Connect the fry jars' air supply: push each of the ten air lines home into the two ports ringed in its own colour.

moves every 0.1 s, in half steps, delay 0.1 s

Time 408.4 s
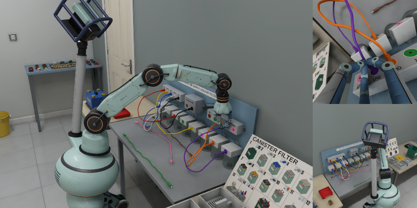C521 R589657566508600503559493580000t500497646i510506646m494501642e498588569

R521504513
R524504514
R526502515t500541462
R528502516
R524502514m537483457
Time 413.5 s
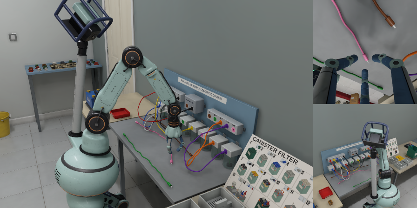C521 R525700575500600499549499413040t500472647i525514646m476514646e474567577

R496542500
R500522500
R500508500
hold
hold
hold
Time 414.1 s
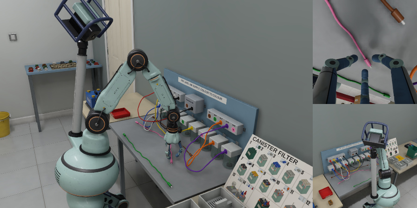C521 R524706575500600499547499412040t500472647i525514646m476514646e478570577

R500502500t500505500i496498500m504498500
R497506501
R496508500t500505500i496498500m504498500
R494510499501500498500t500505498i494497498m505497498
R496510498t500501500i498499500m502499500
R496510498t500508497i490494496m510494496
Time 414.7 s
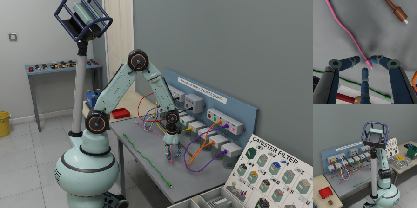C521 R523708575500600499547499412027t500479646i519511646m481511645e478570577

R498512499t500499501i501500501m499500501
R497512501
R499512502
R500510500
R500510500
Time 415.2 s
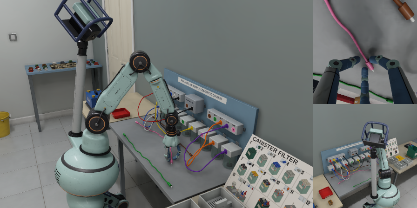C521 R523711575500600499547499412027t500478647i519511646m481511646e481572577

R500512500
R500512500
R500512500
R500500500
hold
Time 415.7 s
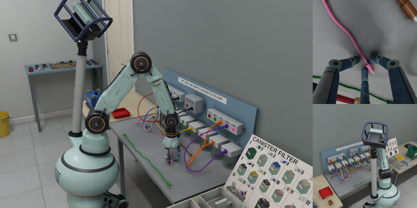C521 R523713575500600500547500412027t500478646i519511646m481511646e482573577

hold
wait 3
Rt500505500i496498500m504498500
R500502500502498501500
Rt500505500i496498500m504498500
Rt500505500i496498500m504498500
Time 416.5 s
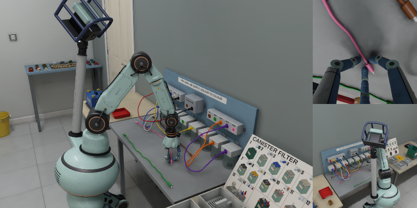C521 R523713575500600500548500412020t500483647i516509646m484509646e482573577

Rt500505500i496498500m504498500
Rt500505500i496498500m504498500
Rt500505500i501500500m504498500
Rt500505500i501500500m505497500
Rt500505500m505497500
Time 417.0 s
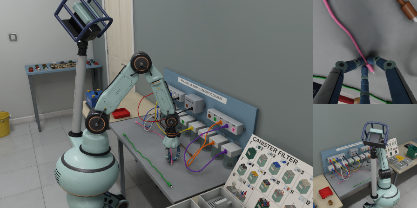C521 R523713575500600500548500412011t500490647i514508647m487507647e482573577

Rt500505500m505497500
Rt500505500m506497500
Rt500505500m506497500
Rt500505499m506497499
Rm507496499
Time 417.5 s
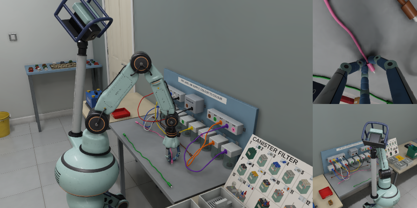C521 R522712575500600500548500412005t500496648i516508647m492505648e482573577

Rm508496498
Rt500503499i498500499m507496498
Rt500520488i477488486m524486482
Rt500534473i461479466m540477458
Rt500542459i455475448m546473436
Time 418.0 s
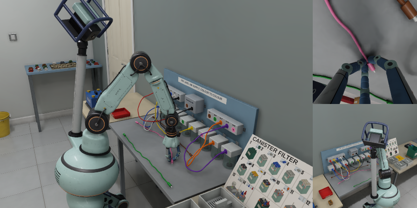C521 R522712575500600500548500412000t500498647i512507646m493504649e482573577

R502504501i458476450
R502492501t500539461i459476452m546473438
R500478500
R500462500t500538464i461477456m544473442
R500454500t500534471i465479465m541475452
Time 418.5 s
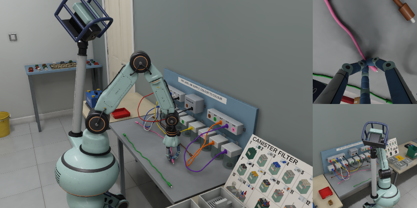C521 R523709575500600500548500412000t500499646i509506644m494505648e478570577

R500462500t500530477i469481473m537477462
R500474500t500532473i466480468m540476456
R500486500t500535469i463478462m543475449
Rt500538463i460477455m545474441
Rt500539461i459476452m546473438
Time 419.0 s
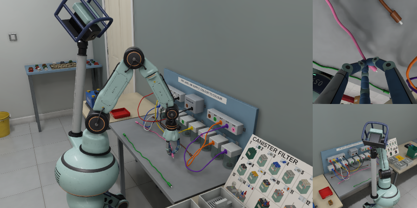C521 R523702575500600500548500412000t500499646i510506644m494504648e473567576

hold
Rm545473438
hold
hold
hold
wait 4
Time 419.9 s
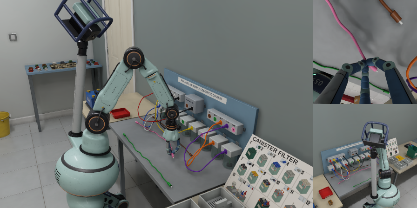C521 R523702575500600500548500412000t500499646i509506644m494505648e473567576

hold
hold
hold
hold
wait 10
Rt500539462
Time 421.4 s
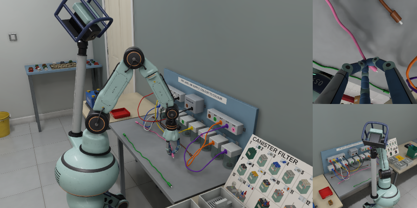C521 R523702575500600500548500412000t500499646i509506644m494504648e473567576

hold
hold
hold
hold
hold
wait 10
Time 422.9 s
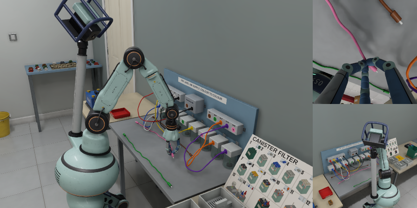C521 R523702575500600500548500412000t500499646i509506644m494504648e473567576

hold
hold
hold
hold
hold
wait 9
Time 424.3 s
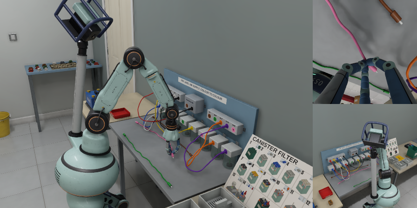C521 R523702575500600500548500412000t500499646i509507644m493504648e473567576

hold
hold
hold
R501478494500498500500
R503456486500492500500
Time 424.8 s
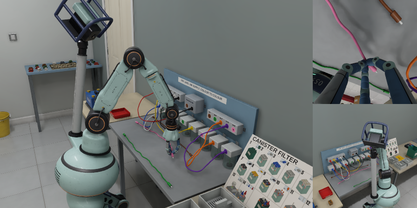C521 R522701575500600500548500412000t500499646i509506644m493504648e472566576

R505440469500480500500
R509434451499470502500
R513432437496464503500t500538464i461476456m545474442
R513436435496462503500
R512436432496462503500t500539462i460476453m546473438
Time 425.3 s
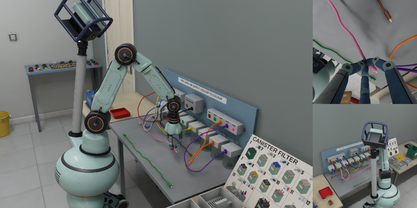C521 R524686565499600499565500424000t500499646i509506644m493504648e464561573

R513434430496462503500
R512438432497464501500
R514436428497462501500
R513436430495462502500
R513436430495462502500
